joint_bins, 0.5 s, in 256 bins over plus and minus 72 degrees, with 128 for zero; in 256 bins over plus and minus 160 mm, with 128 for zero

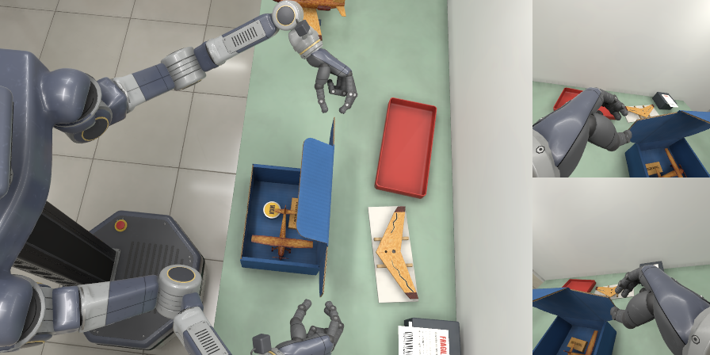R joints -17 62 47 85 16 -100 9, 623 -132 250, 11 83 -55, 99 -10 4, 25, tips 16 27 124, 23 67 125, 6 67 125, -10 41 66, -21 39 60. L joints 50 68 -34 56 90 -79 14, 632 331 238, 7 -84 -53, -100 -8 0, 26, tips 14 -26 124, 24 -67 125, 6 -67 125, -10 -40 66, -21 -39 59. Torso joints 502. Base. Camera 532 -238 1224, -4 36 -93, 99 10 0

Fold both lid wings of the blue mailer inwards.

130 128 130 122 129 129 128 67 128 128 128 128 128 128 128 128 128 128 128 128 128 128 128 128 128 128 128 128 128 128 70 128 128 128 128 128 128 128 128 128 128 128 128 128 128 128 128 128 128 128
